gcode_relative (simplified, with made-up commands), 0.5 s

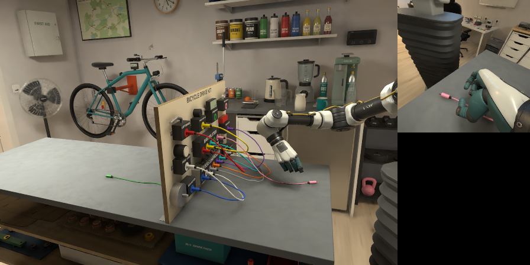R 277 -395 64, -48 4 -87, 8 100 0, 12, tips 17 28 106, 18 66 108, 6 43 74, -10 41 66, -21 39 60. Base. Camera 771 607 560, -9 -95 -29, -99 11 -5

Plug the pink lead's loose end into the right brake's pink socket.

G91 G1 X-38.1 Y5.2 Z-32.4 A0.1 B0.0 C0.5 S11.9
